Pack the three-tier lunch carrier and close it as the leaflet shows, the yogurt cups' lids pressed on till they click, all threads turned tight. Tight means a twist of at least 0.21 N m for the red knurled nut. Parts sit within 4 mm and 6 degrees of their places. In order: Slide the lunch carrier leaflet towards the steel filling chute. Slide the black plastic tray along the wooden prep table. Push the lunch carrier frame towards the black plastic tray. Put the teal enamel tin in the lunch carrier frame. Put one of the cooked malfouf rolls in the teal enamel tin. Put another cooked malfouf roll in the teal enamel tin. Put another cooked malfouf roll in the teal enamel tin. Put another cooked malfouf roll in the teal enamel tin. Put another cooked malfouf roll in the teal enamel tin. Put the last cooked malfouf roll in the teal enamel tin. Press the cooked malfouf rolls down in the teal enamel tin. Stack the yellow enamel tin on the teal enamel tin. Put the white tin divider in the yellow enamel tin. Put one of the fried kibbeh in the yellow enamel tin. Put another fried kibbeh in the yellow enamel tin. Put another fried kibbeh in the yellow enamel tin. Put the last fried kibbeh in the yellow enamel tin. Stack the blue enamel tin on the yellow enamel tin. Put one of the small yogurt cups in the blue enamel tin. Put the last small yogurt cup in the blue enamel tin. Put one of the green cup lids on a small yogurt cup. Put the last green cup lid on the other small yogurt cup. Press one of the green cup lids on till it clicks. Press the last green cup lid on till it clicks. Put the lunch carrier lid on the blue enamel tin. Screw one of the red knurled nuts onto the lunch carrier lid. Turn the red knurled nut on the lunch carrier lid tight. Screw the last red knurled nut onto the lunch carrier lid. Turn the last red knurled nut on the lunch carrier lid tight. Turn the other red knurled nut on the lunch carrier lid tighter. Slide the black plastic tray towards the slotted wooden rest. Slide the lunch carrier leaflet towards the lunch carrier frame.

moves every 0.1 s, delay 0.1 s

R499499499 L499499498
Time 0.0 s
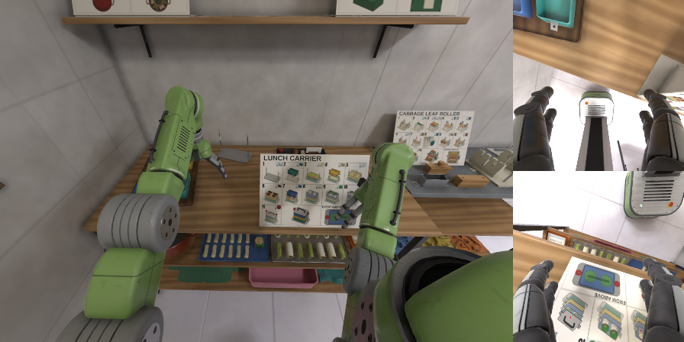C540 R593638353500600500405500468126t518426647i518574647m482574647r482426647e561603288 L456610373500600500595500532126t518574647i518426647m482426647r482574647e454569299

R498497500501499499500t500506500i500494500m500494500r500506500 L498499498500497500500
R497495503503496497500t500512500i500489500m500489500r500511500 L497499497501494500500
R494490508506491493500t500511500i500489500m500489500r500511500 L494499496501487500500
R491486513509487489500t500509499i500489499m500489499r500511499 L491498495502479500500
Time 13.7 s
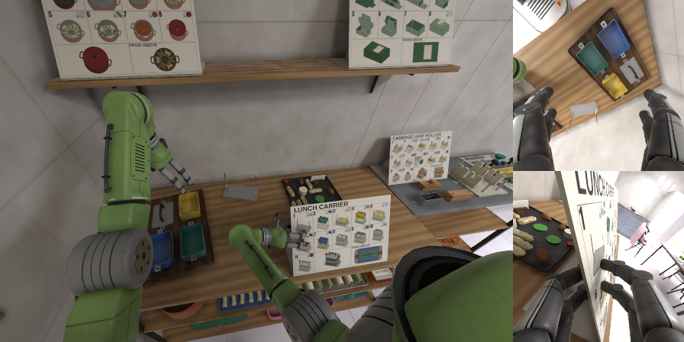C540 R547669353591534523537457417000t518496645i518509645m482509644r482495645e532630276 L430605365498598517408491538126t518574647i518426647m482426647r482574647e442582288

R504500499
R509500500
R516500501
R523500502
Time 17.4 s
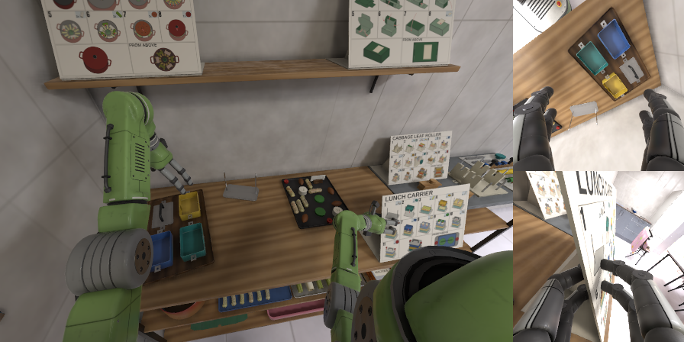C540 R643669366591534523537457417000t518496645i518509645m482509645r482496645e556634282 L430605365498598517408491538126t518574647i518426647m482426647r482574647e442582288

hold
R501500499
hold
hold
Rt500510495i500486494m500486494r500514493
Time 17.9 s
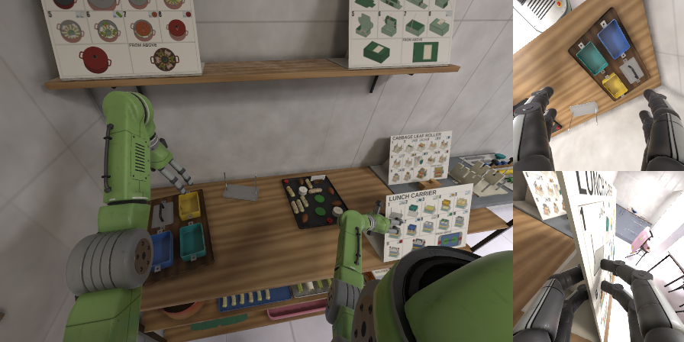C540 R646669367591534523537457418000t518495645i518510645m482510645r482495645e557633283 L430605365498598517408491538126t518574647i518426647m482426647r482574647e442582288

Rt500501500i500499500m500499500r500501500
Rt500499500i500501500m500501500r500499500
Rt500498500i500501500m500501500r500499500
Rt500498499i500501499m500501499r500498499
Rt500498500i500502500m500502500r500498500
Rt500490500i500510500m500510500r500489500
Rt500489501i500512501m500512501r500488501
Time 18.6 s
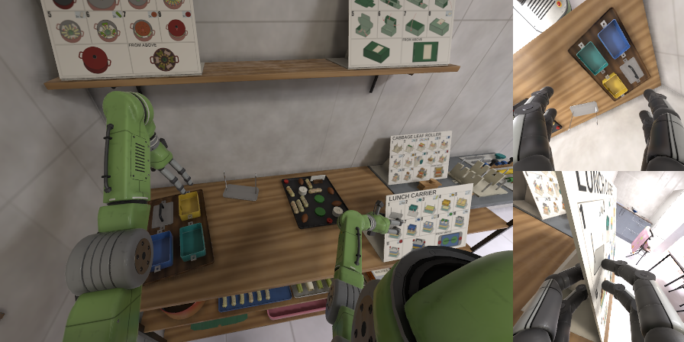C540 R646670367591535523537457418003t518493645i518512645m482512645r482493645e557633283 L430605365498598517408491538126t518574647i518426647m482426647r482574647e441582288

Rt500490501i500509501m500509501
Ri500502501m500502501r500494501
R496498498i500498501m500498501
R490499497
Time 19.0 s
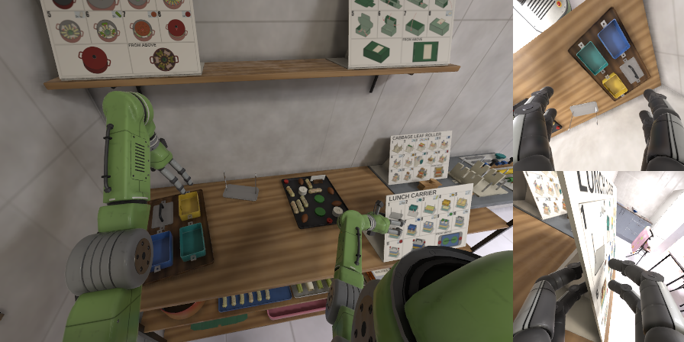C540 R646669367591535523537457418025t518481646i518522646m482522646r482482646e557633283 L430605365498598517408491538126t518574647i518426647m482426647r482574647e441582288

R480499495
R469498493
R467498494
R475499495
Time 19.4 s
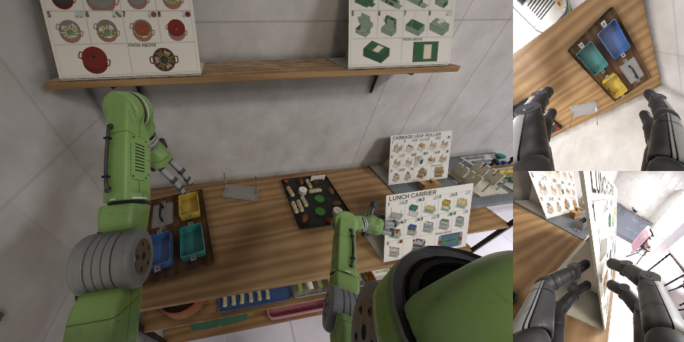C540 R637669365591535523537457418023t518481646i518520647m482520647r482480646e553634279 L430605365498598517408491538126t518574647i518426647m482426647r482574647e441582288

R486499497
R494499498
hold
hold
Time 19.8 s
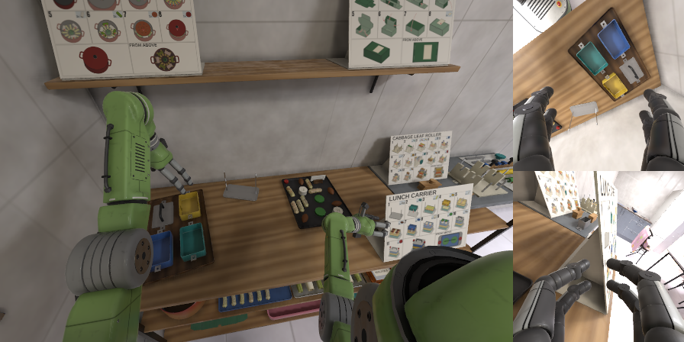C540 R630669364591534523537457418023t518481646i518520647m482520647r482480646e551635277 L430605365498598517408491538126t518574647i518426647m482426647r482574647e442582288

hold
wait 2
R499498499
R499498499
hold
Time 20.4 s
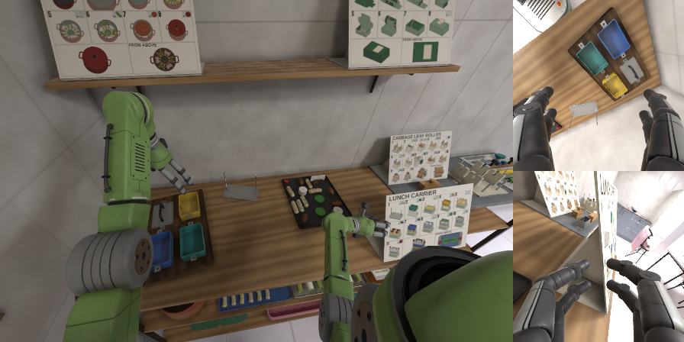C540 R630669364591535523537457418023t518481646i518520647m482520647r482480646e551635277 L430605365498598517408491538126t518574647i518426647m482426647r482574647e442582288

R499499498
hold
R498499498i500499499m500499499
R495499496i500499500m500499500r500501501
R489499492
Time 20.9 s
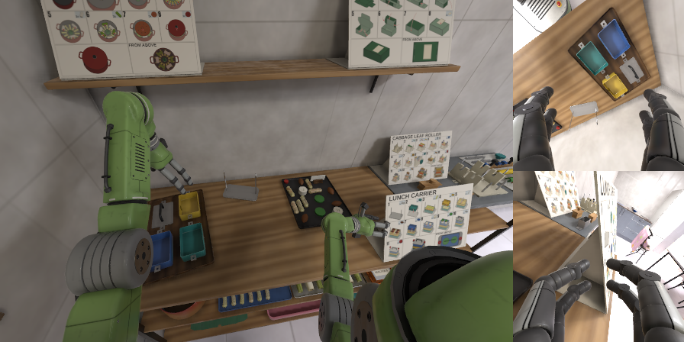C540 R630669364591535523537457418023t518481646i518519646m482519647r482480646e551635276 L430605365498598517408491538126t518574647i518426647m482426647r482574647e441582288

R478499487r500501500
R469499483501500501500
R467500485501501504500
R469502492501502508500
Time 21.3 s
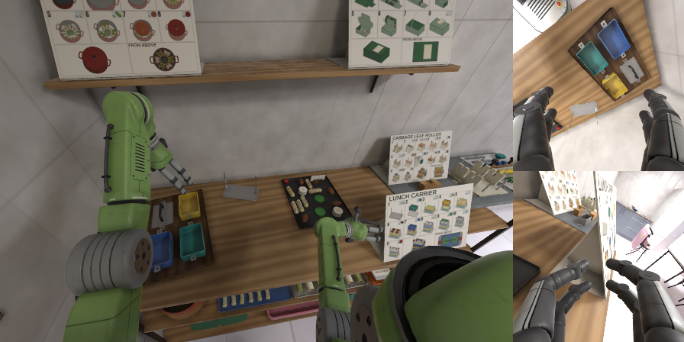C540 R618669358590537523538459417022t518481646i518519647m482519647r482482647e547635268 L430605365498598517408491538126t518574647i518426647m482426647r482574647e442582288

R472507504502504515500
R474510515503505521500
R474512522503506526500
R473513524502507528500
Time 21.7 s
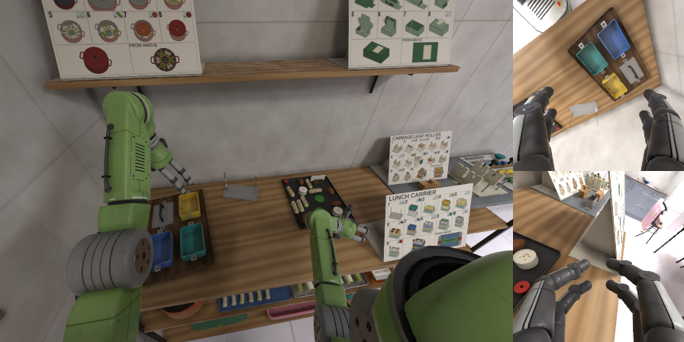C540 R607674362580556520542471414022t518481646i518519647m482519647r482481646e547633272 L430605365498598517408491538126t518574647i518426647m482426647r482574647e442582289

R472513524502509529500
R472513523501510529500
R473514523500510529500
R474514524500511529500
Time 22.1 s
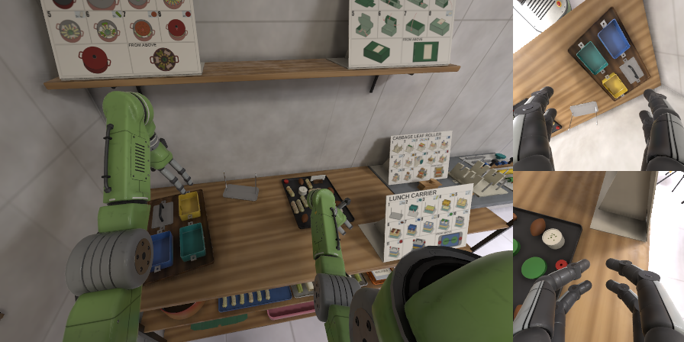C540 R594681373553584512537490408022t518481646i518519647m482519647r482481646e549628286 L430605365498598517408491538126t518574647i518426647m482426647r482574647e442582288

R474514524499511528500
R474513523498511527500
R477512520497510523500
R482509516497509519500
